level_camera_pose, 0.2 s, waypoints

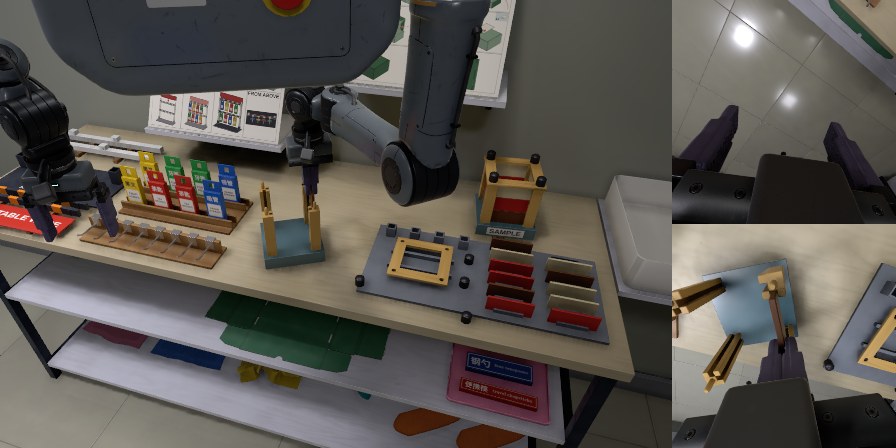R -64 595 910, -1 100 0, 98 1 20, 5. L -446 505 645, 0 100 0, 99 0 12, 94. Base. Camera 1555, -1 61 79, 100 1 0
R484649477499600500598501520005 L388626411500600500599500512094 B500500500

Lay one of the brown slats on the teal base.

R484653477499600500598501520000
